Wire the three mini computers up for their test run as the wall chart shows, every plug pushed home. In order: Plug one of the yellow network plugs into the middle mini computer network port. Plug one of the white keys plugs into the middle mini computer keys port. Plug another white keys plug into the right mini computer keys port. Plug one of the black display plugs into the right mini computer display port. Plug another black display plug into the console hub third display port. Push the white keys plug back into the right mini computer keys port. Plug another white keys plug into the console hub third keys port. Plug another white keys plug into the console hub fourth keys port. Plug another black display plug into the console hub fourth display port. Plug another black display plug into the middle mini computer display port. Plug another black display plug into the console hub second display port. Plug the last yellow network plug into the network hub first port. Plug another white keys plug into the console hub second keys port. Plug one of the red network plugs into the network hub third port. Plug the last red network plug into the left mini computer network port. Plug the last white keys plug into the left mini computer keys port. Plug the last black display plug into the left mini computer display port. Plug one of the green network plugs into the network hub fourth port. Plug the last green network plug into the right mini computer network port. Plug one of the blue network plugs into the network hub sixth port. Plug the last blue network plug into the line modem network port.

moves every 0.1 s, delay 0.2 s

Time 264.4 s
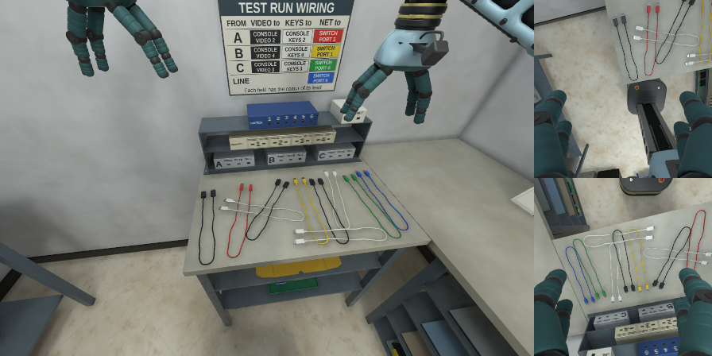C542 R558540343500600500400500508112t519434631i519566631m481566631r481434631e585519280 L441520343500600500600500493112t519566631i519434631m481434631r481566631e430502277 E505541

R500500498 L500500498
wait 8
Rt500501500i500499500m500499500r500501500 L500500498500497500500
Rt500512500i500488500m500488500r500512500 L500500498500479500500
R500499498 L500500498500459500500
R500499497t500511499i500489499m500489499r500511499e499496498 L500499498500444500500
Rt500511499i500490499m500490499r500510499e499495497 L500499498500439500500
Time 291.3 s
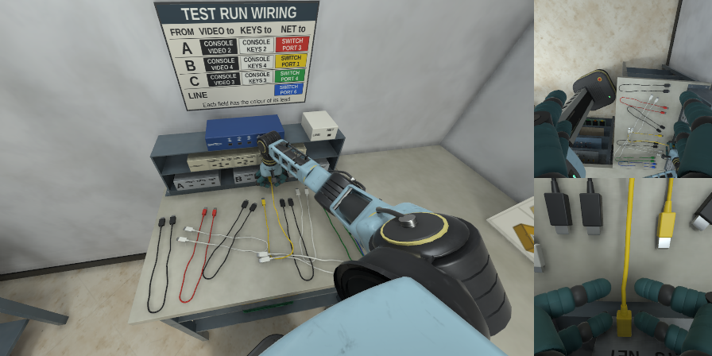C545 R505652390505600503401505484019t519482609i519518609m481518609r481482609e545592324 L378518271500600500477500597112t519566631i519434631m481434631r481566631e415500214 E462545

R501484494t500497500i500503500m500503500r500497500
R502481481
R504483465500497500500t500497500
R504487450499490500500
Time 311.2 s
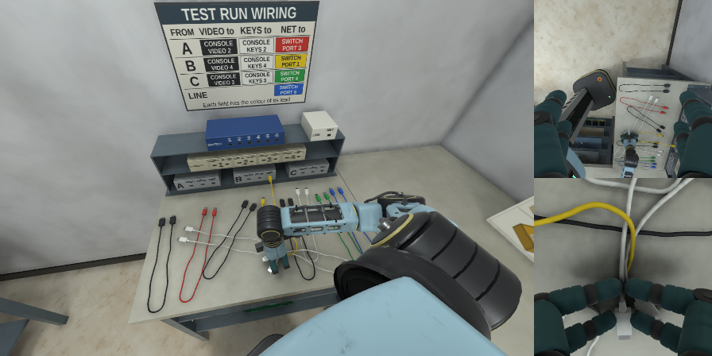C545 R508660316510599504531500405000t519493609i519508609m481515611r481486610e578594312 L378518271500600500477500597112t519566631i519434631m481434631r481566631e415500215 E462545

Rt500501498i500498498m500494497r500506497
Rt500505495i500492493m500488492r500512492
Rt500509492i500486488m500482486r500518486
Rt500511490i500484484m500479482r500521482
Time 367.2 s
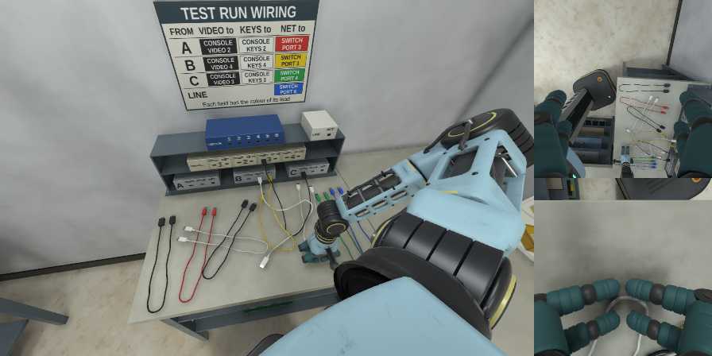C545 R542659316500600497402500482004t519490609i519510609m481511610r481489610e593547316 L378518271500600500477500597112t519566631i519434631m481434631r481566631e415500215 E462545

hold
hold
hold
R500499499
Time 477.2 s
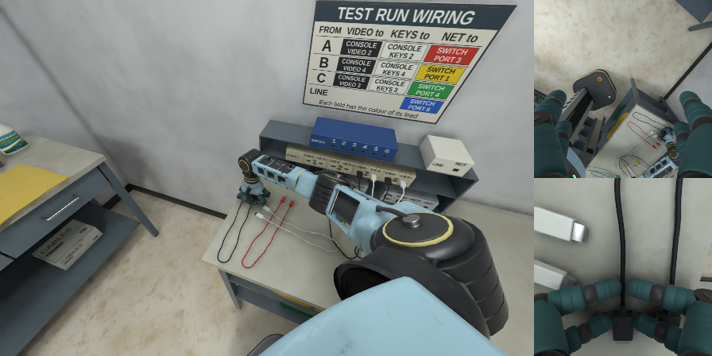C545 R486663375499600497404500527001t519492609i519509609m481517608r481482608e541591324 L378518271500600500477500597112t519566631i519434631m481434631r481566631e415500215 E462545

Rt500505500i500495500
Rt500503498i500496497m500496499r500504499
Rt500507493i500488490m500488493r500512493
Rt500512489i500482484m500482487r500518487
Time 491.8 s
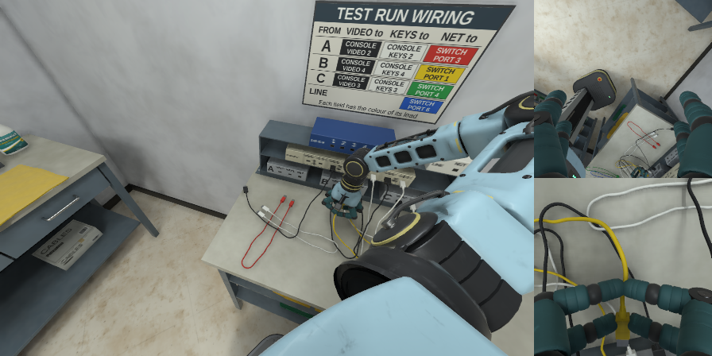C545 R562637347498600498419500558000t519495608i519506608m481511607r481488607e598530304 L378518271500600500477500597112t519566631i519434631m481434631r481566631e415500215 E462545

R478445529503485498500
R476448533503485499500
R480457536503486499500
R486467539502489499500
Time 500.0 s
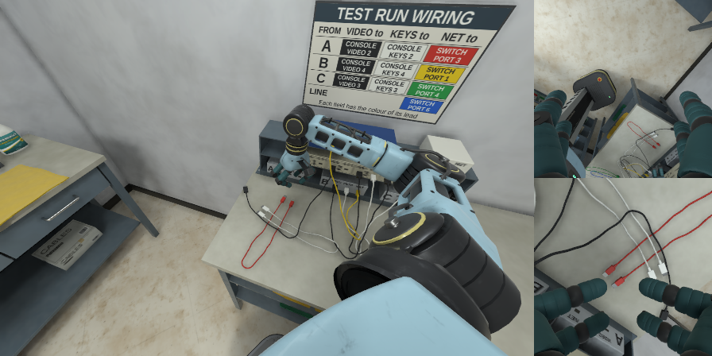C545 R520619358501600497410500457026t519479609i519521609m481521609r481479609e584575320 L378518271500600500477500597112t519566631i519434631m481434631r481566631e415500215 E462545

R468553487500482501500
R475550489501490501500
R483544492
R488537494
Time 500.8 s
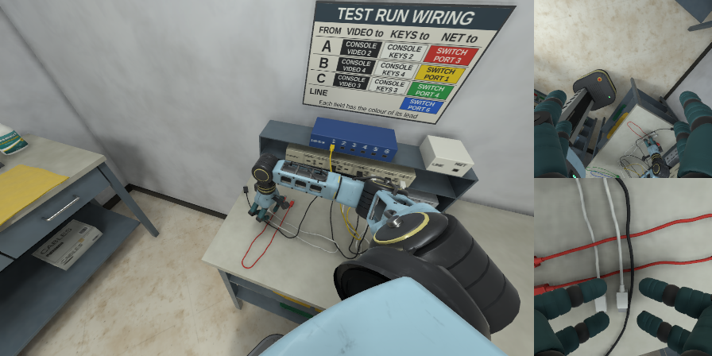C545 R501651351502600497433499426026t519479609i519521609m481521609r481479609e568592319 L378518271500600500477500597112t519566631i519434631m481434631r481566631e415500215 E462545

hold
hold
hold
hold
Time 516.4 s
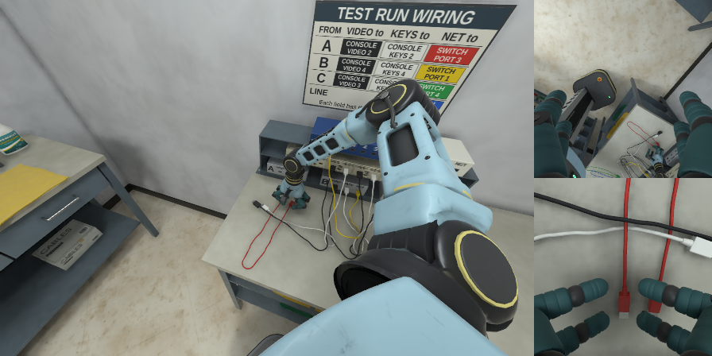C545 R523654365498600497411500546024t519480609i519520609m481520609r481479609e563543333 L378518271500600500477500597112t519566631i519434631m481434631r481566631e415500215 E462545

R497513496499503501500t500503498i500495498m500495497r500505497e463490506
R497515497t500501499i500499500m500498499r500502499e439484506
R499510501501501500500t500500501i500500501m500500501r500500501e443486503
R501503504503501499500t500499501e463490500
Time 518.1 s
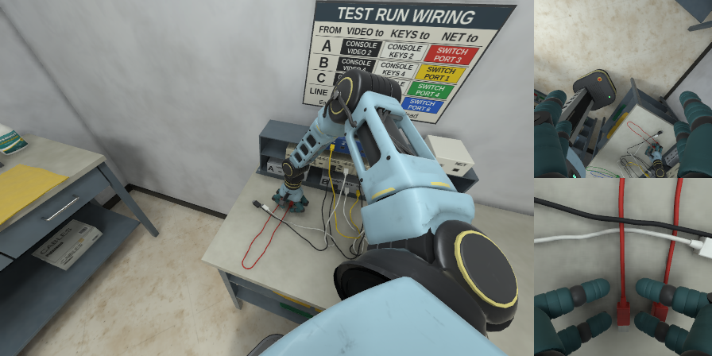C545 R522659365498600497413500549021t519481609i519518609m481518609r481481609e544537334 L378518271500600500477500597112t519566631i519434631m481434631r481566631e415500215 E462545

R500499499
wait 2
R500494497t500498500i500502500m500502500r500498500
R499488496
R498481493e507486496
R497475490e512481494
R496470484e514477492
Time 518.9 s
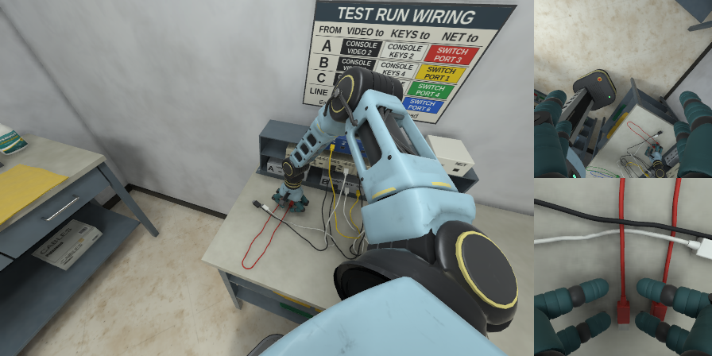C545 R522658364498600498413500549023t519480609i519520609m481520609r481480609e544536334 L378518271500600500477500597112t519566631i519434631m481434631r481566631e415500215 E462545

R493467478e514474490
R489468468e513473488
R486471460e512475487
R485475457e510479488
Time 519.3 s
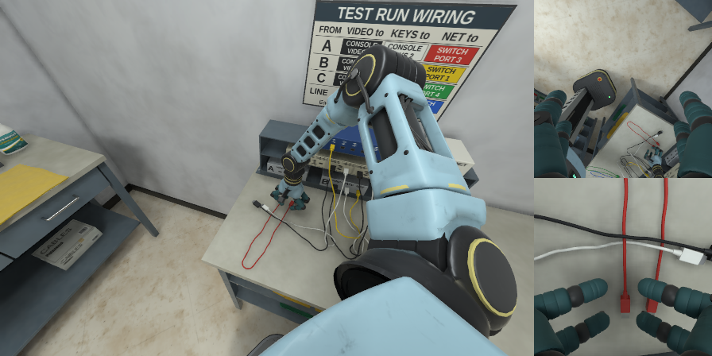C545 R521648360498600498413499549025t519480609i519520609m481520609r481479609e549528331 L378518271500600500477500597112t519566631i519434631m481434631r481566631e415500215 E462545

R486478459e510483490
R488481464e509487492
R489484469e508491494
R491488475e507496496
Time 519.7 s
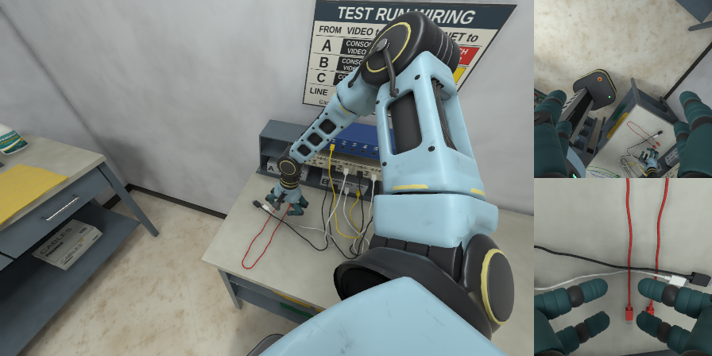C545 R516639347498600498413499549025t519480609i519520609m481520609r481479609e552519327 L378518271501600500477500597112t519566631i519434631m481434631r481566631e415500215 E462545

R494491481e506497497
R497495488
hold
hold
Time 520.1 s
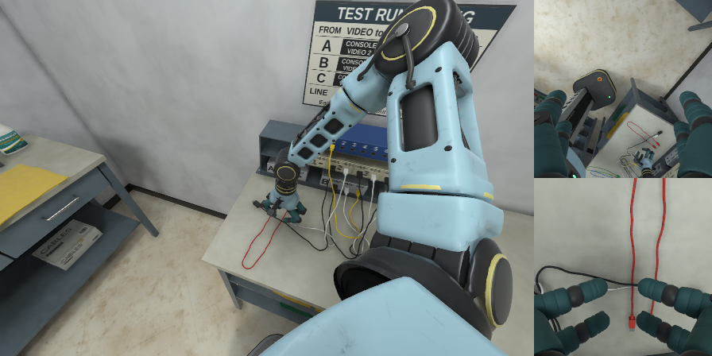C545 R513635338498600498413500549025t519480609i519520609m481520609r481479609e554516324 L378518271500600500477500597112t519566631i519434631m481434631r481566631e415500215 E462545

hold
hold
R501499500
R502497503501500501500
R504495509502500501500e514505500
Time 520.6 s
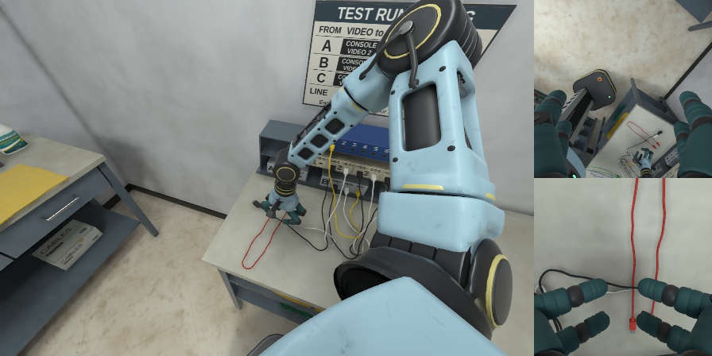C545 R513634337498600497413500549025t519480609i519520609m481520609r481479609e555516324 L378518271500600500477500597112t519566631i519434631m481434631r481566631e415500215 E462545

R508492516503499501500e525509500
R512490524504499502500e536513498
R517489531506500502500e544520496
R522489535507501502500e550529494
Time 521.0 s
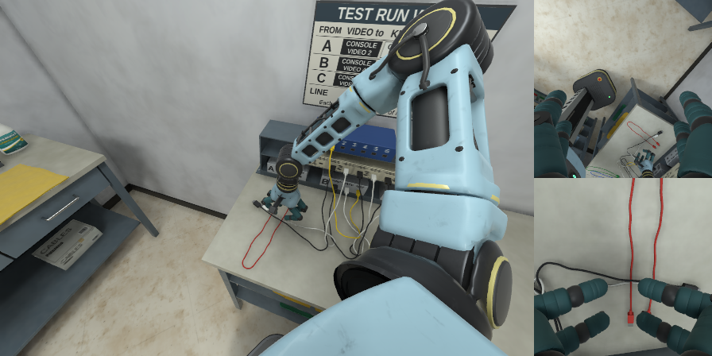C545 R514632341497600500413498549025t519480609i519520609m481520609r481479609e559517324 L378518271501600500477500597112t519566631i519434631m481434631r481566631e416500215 E462545

R527491537507501501500e554537491
R530494537507501501500e553547489
R531500534506502500500e551558486
R531507529505503499500e543568485
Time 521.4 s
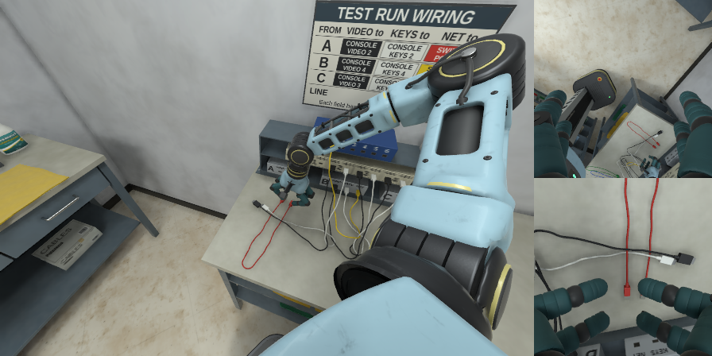C545 R521629353494600506413492549025t519480609i519520609m481520609r481479609e576525322 L378518271501600500477500597112t519566631i519434631m481434631r481566631e415500215 E462545

R527514522504503498500e533576484
R520520515502503498500e521582483
R512525507500503498500e508583484
R502528500497502498500e495583485
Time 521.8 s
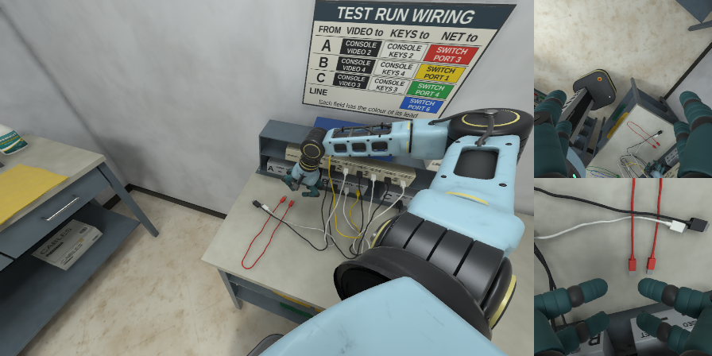C545 R531631364494599511414489550025t519479609i519520609m481520609r481479609e592547317 L378518271501600500477500597112t519566631i519434631m481434631r481566631e415500216 E462545

R492529494496501498500e483579487
R482528489494499498500e473572489
R476525486494498498500e467562491
R473520485494498498500e465551493
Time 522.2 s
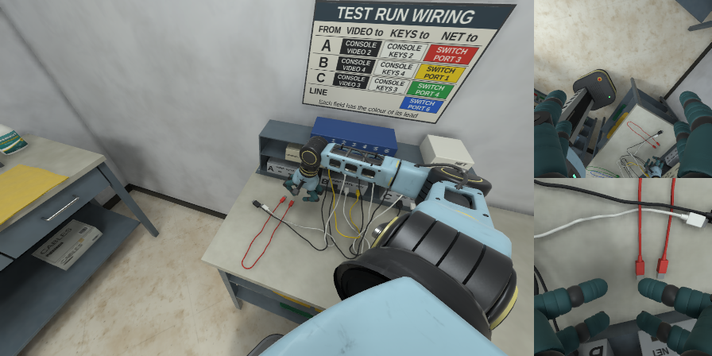C545 R530642364496600506415493552025t519479609i519520609m481520609r481479609e591581311 L378518271500600500477500597112t519566631i519434631m481434631r481566631e415500215 E462545

R474515486495498498500e467540494
R478509488496498499500e472530496
R484506491497498499500e479520497
R490503493
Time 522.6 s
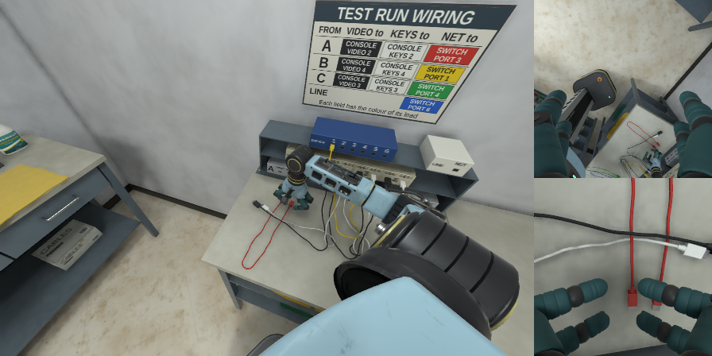C545 R523648360498600500414498551025t519479609i519520609m481520609r481479609e582594309 L378518271500600500477500597112t519566631i519434631m481434631r481566631e415500215 E462545

hold
hold
hold
hold
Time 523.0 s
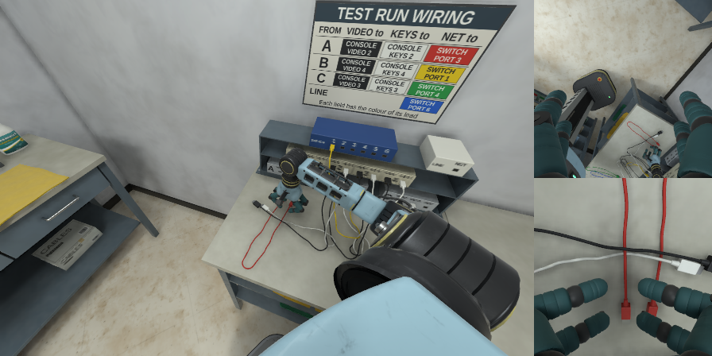C545 R520649358499600497413500549025t519479609i519520609m481520609r481479609e577599308 L378518271500600500477500597112t519566631i519434631m481434631r481566631e415500215 E462545

R502502503t500501499i500498499m500498499r500502499
R504506506t500503498i500495497m500495497r500505497
R506511511500499500500t500501499i500498499m500498499r500502499
R507514514499499501500t500503499i500495498m500495498r500505498
R507515515t500500501i500500501m500500501r500500501
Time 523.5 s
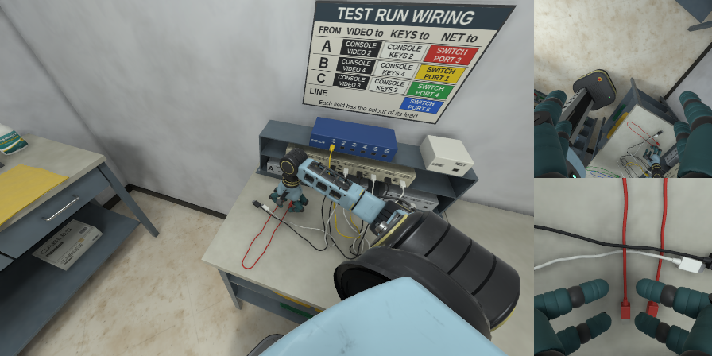C545 R520651359499600497413500549020t519481608i519518607m481518608r481482608e577599308 L378518271500600500477500597112t519566631i519434631m481434631r481566631e415500215 E462545

R506514513t500502500i500497499m500497499r500503499
R504512508t500499502i500503502m500503502r500498502
R502511504t500499501
R501512500
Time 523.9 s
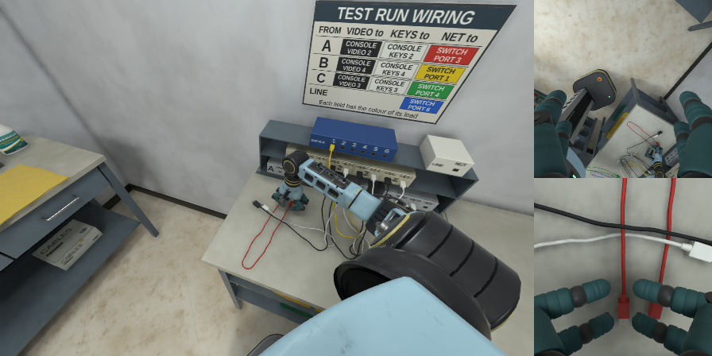C545 R522656364498600496413500548017t519483608i519516607m481516607r481484607e575599309 L378518271500600500477500597112t519566631i519434631m481434631r481566631e415500215 E462545

R500513499i500501501
R500512498
R500510498
R500508499
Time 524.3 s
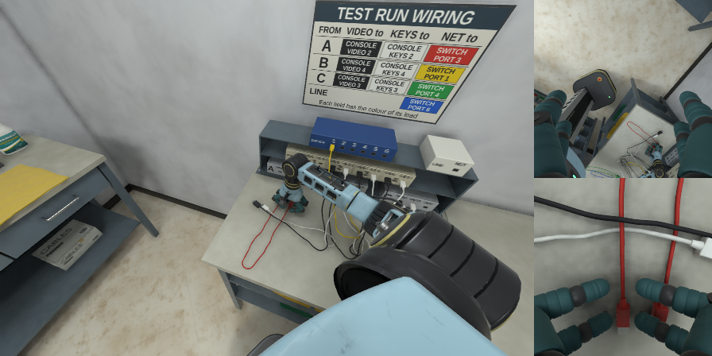C545 R523660365498600496413500549021t519481609i519519609m481518609r481482609e574600309 L378518271500600500477500597112t519566631i519434631m481434631r481566631e415500215 E462545

R500505499
R500503499
hold
hold
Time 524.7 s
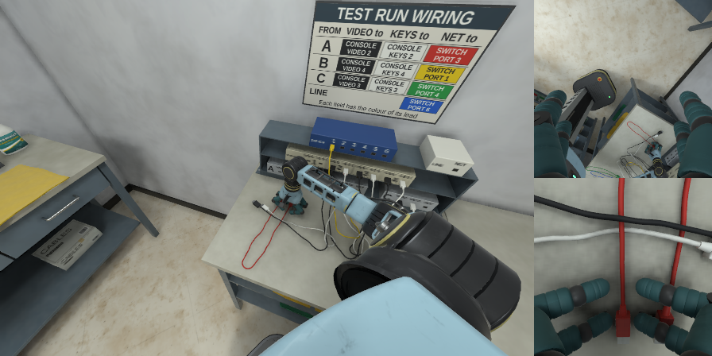C545 R523663365498600497413499549021t519481609i519519609m481518608r481482609e573601309 L378518271500600500477500597112t519566631i519434631m481434631r481566631e415500215 E462545

Rt500505500i500495500m500496501r500504501
hold
Rt500505500i500495500m500496501r500504501
Rt500505500i500495500m500496501r500505500
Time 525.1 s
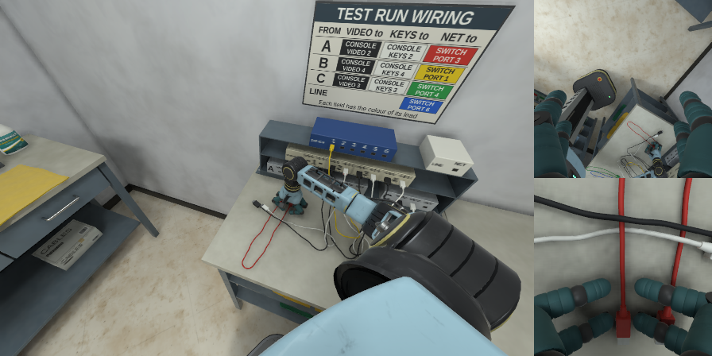C545 R522663365498600497413499549016t519484609i519516609m481516608r481484609e573601309 L378518271500600500477500597112t519566631i519434631m481434631r481566631e415500216 E462545

Rt500505500i500495500m500501501r500499500
Rt500505500i500495500m500502501r500499500
Rt500505500i500495500
Rt500505500i500495500
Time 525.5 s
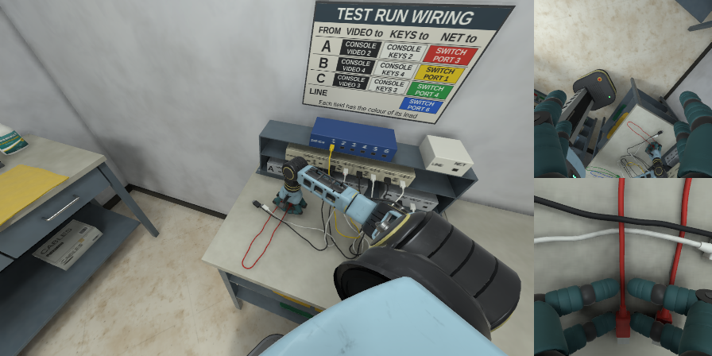C545 R522663365498600497413499549004t519490609i519511609m481514608r481486609e573601309 L378518271500600500477500597112t519566631i519434631m481434631r481566631e415500216 E462545

Rt500505500i500495500
Rt500506499i500494499
Rt500503497i500495496m500496499r500504498
Rt500508492i500487489m500489493r500512492
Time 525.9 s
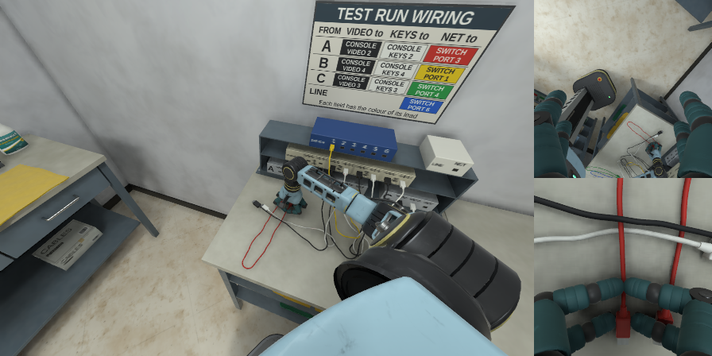C545 R522663365497600497413499549000t519494610i519508611m481515608r481485609e573601309 L378518271500600500477500597112t519566631i519434631m481434631r481566631e415500216 E462545

Rt500512488i500482482m500483487r500518486
Rt500513488i500481482m500484487r500518485
Rt500512490m500484488r500517486
Ri500482484
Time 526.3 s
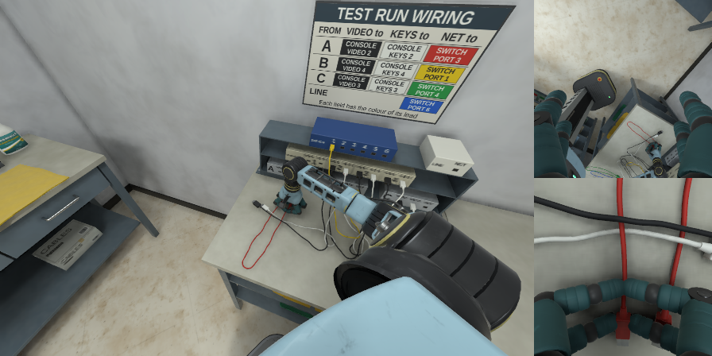C545 R522663365497600497413499549000t519495608i519506609m481512606r481488608e573601309 L378518271500600500477500597112t519566631i519434631m481434631r481566631e415500216 E462545

hold
Rm500485489
hold
hold
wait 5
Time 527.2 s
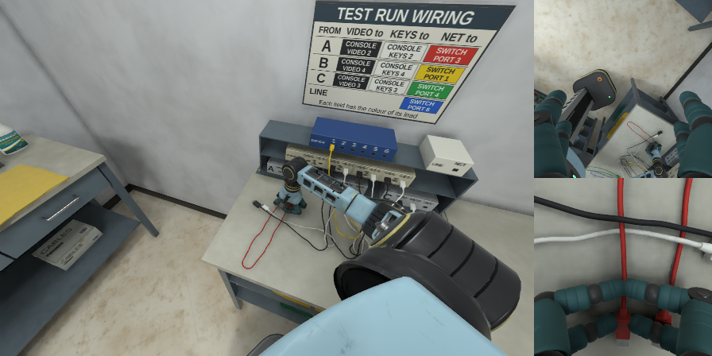C545 R522663365498600497413499549000t519495608i519506609m481512606r481488608e573601309 L378518271500600500477500597112t519566631i519434631m481434631r481566631e415500215 E462545

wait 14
R501495498
R501488498
R501479497
R503471494500499499500
R506463489
R509457485501498499500
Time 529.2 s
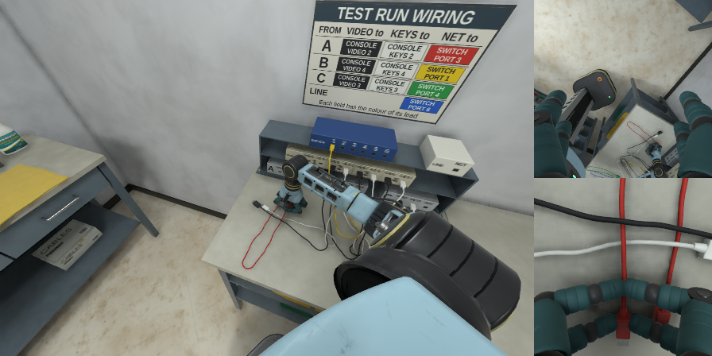C545 R523660365498600497413500549000t519495608i519506609m481512606r481488608e574600308 L378518271500600500477500597112t519566631i519434631m481434631r481566631e415500215 E462545

R511449483501497499500
R512443483501497499500e523476503
R512438484500496499500e527462509
R511436485500495499500e528448514
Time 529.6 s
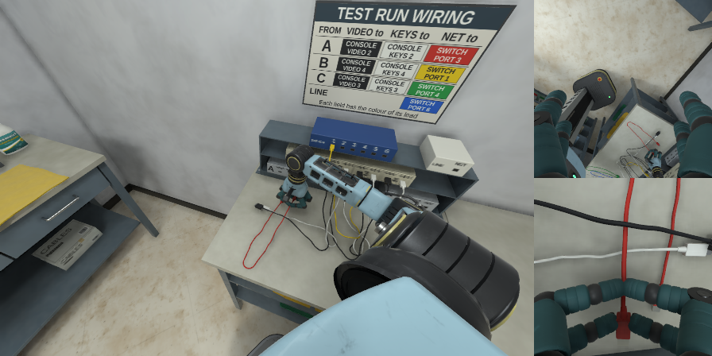C545 R525646361498600498412499547000t519495608i519506609m481512607r481488608e581596308 L378518271500600500477500597112t519566631i519434631m481434631r481566631e415500215 E462545

R512435486500495499500e528437514
R514435487500495499500e523444508
R520438490500495499500
R529443493500494499500e513485492
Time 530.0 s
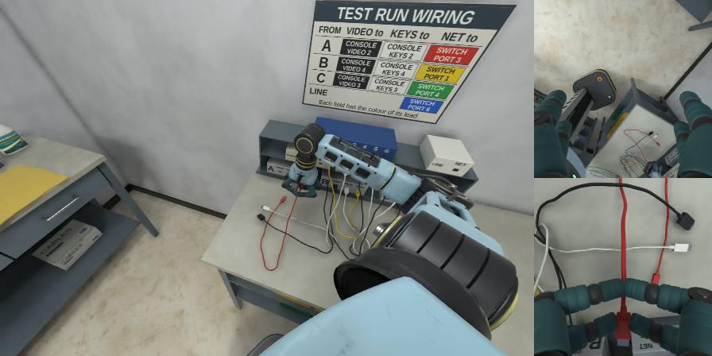C545 R529625356500600500409499542000t519495608i519506609m481512607r481488608e591580311 L378518271500600500477500597112t519566631i519434631m481434631r481566631e415500215 E462545

R542454499501494499500m500484488e513498485
R554466504501495499500e515500480
R561479508501496498500e516500477
R564490510500497498500e516498476
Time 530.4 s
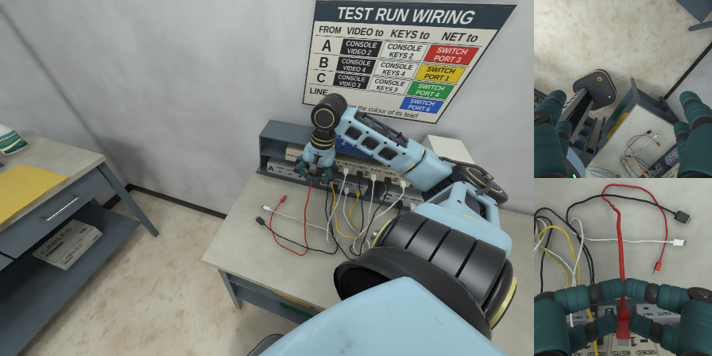C545 R538605355500600502407499536000t519495608i519506609m481512607r481488608e596573309 L378518271501600500477500597112t519566631i519434631m481434631r481566631e415500216 E462545

R558500516500497498500e514492481
R548507522501498498500e510489489
R535511525
R524512526501499498500
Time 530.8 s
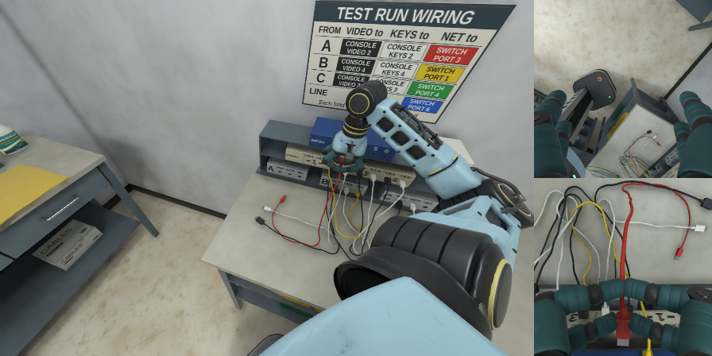C545 R558601359500600502405499532000t519495608i519506609m481512607r481488608e601574301 L378518271500600500477500597112t519566631i519434631m481434631r481566631e415500215 E462545

R515510522
R510508517
R505505510
hold
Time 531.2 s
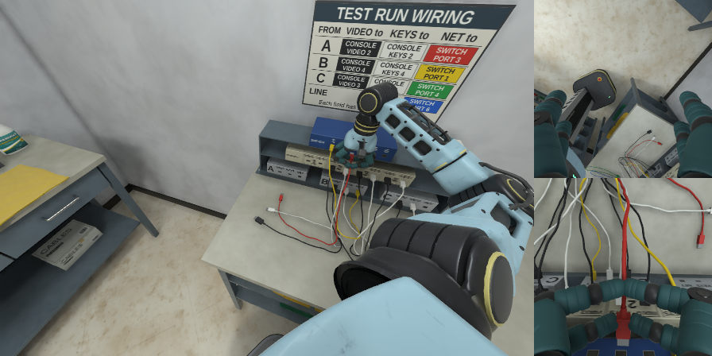C545 R568605367501600502405500530000t519495608i519506609m481512607r481488608e602570301 L378518271500600500477500597112t519566631i519434631m481434631r481566631e415500215 E462545

R501500500
hold
hold
hold
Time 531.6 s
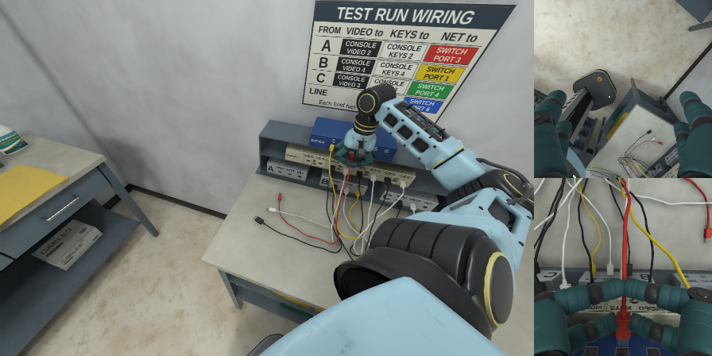C545 R569606370501600503405500530000t519495608i519506609m481512607r481488608e602569302 L378518271500600500477500597112t519566631i519434631m481434631r481566631e415500215 E462545

hold
hold
R500498501498500501500
R501496503496501502500
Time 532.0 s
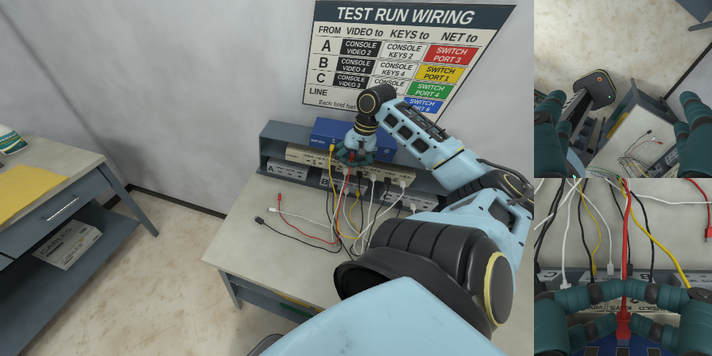C545 R569606370502600503405500530000t519495608i519506609m481512607r481488608e602569302 L378518271500600500477500597112t519566631i519434631m481434631r481566631e415500215 E462545

R502496505
R502497506
R502498506
R502498505
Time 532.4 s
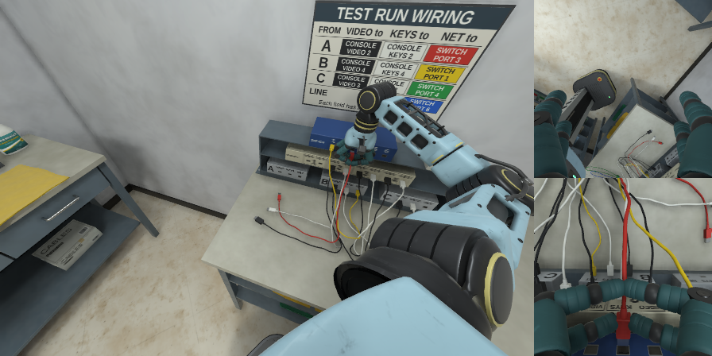C545 R569606372500600500405500531000t519495608i519506609m481512607r481488608e601567304 L378518271500600500477500597112t519566631i519434631m481434631r481566631e415500215 E462545

R503498505
R503498506
R504499510
R505499513
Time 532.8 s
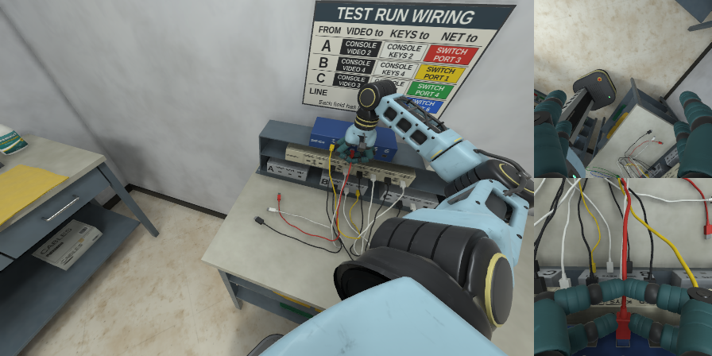C545 R570605374500600499405500531000t519495608i519506609m481512607r481488608e601566305 L378518271500600500477500597112t519566631i519434631m481434631r481566631e415500215 E462545

R505499513
R504500512
R504500510
R503500507
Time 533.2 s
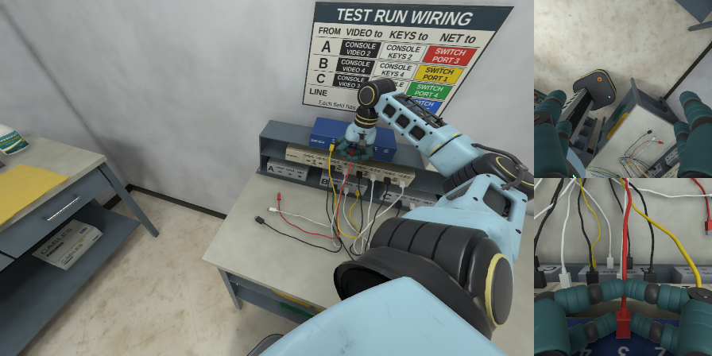C545 R571605378500600500405500531000t519495608i519506609m481512607r481488608e600564309 L378518271501600500477500597112t519566631i519434631m481434631r481566631e415500217 E462545

R502500503
R500500499
R500500498
hold
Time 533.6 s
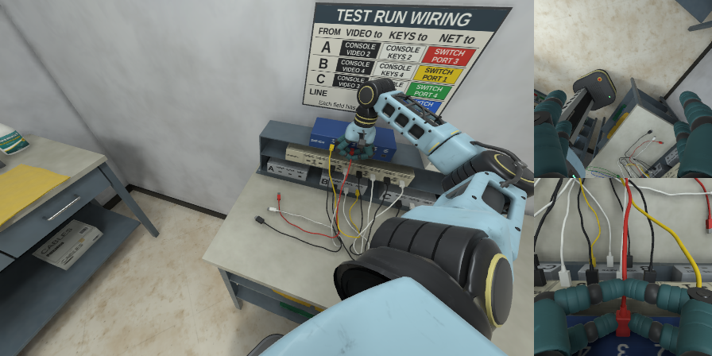C545 R572605379500600500405500531000t519495608i519506609m481512607r481488608e600563309 L378518271501600500477500597112t519566631i519434631m481434631r481566631e415500217 E462545

hold
hold
R500499499500500500500
hold
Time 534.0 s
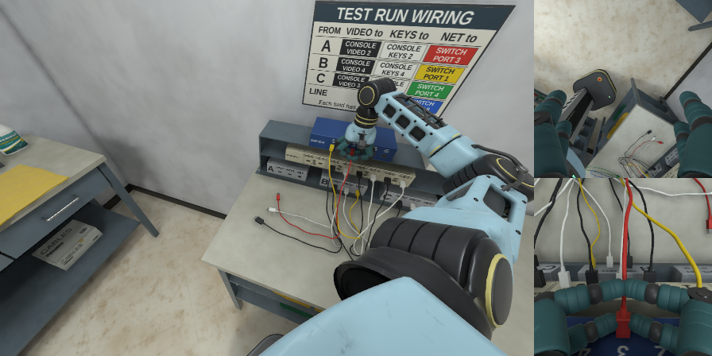C545 R571605377500600500405500531000t519495608i519506609m481512607r481488608e600564307 L378518271500600500477500597112t519566631i519434631m481434631r481566631e415500216 E462545

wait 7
Rt500509492i500486486m500486489r500515488
Rt500500497i500496494m500494495r500507495
Rt500490500i500508499m500503500r500497500
Rt500489501i500511501m500505502r500495501
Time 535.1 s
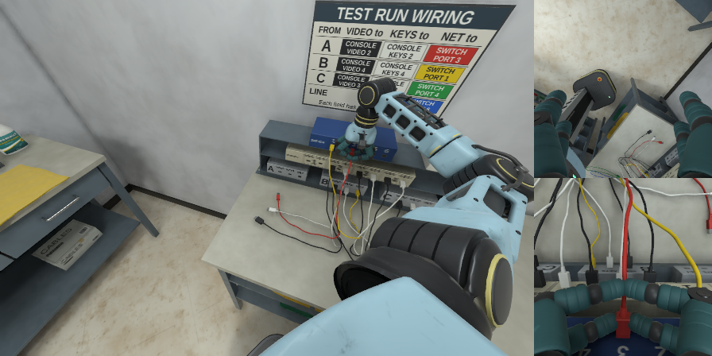C545 R571605377500600500405500531000t519495608i519506609m481512607r481488608e600565307 L378518271500600500477500597112t519566631i519434631m481434631r481566631e415500216 E462545

Rt500488502i500512502m500505502r500494501
Rt500494501i500507501m500504501
Rt500498500i500503500m500502500r500498500
hold
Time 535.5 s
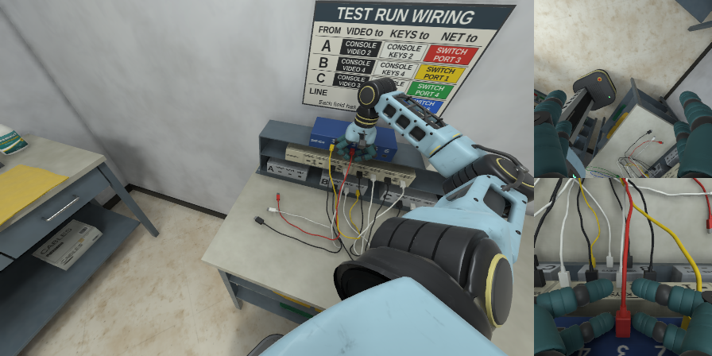C545 R571605377500600500405500531017t519483609i519516609m481517609r481483609e600564307 L378518271500600500477500597112t519566631i519434631m481434631r481566631e415500215 E462545

R500496497t500501500r500501500
R499491497
R498486493
R496483487t500499500i500501500m500501500r500499500
R492484477499500500500t500497500i500503500m500503500r500497500
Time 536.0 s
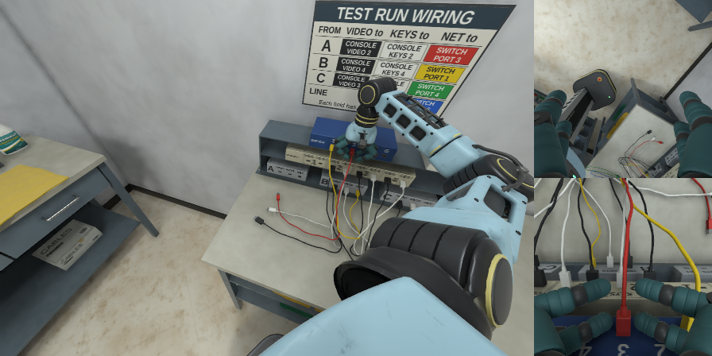C545 R571604376500600500405500531019t519482609i519518609m481518609r481482609e600565307 L378518271500600500477500597112t519566631i519434631m481434631r481566631e415500215 E462545

R487487468
R481490462e506511486
R477493459e507507486
R475495461499501500500e506504488
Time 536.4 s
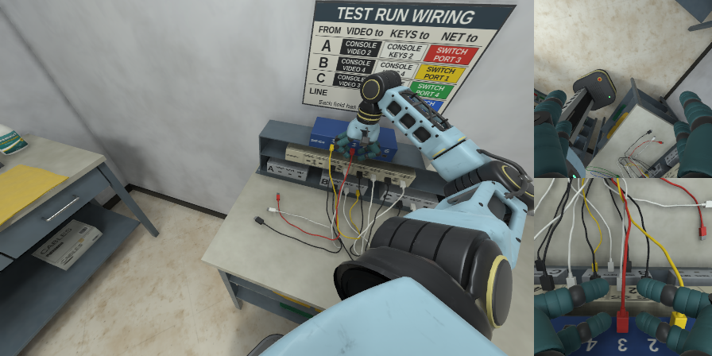C545 R569599370500600500405500531023t519480609i519520609m481520609r481481609e601567304 L378518271500600500477500597112t519566631i519434631m481434631r481566631e415500215 E462545

R475497464
R478498470499501501500
R482499475499501501500
R488499483
